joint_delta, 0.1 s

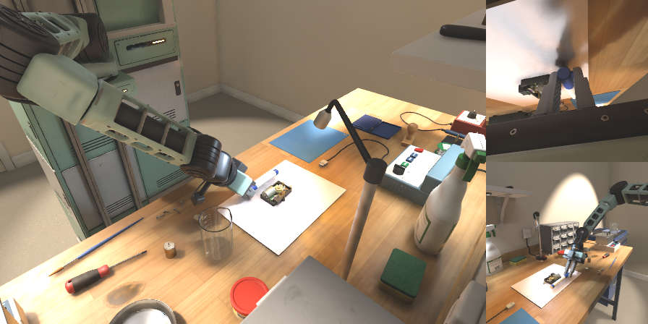R joints 35 75 49 111 140 -18 115, 661 41 30, -2 61 -79, -100 -3 1, 18. Torso joints 806. Camera 1088 -381 555, -59 56 -59, 70 72 -1

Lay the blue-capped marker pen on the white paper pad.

R494506490496494510499513
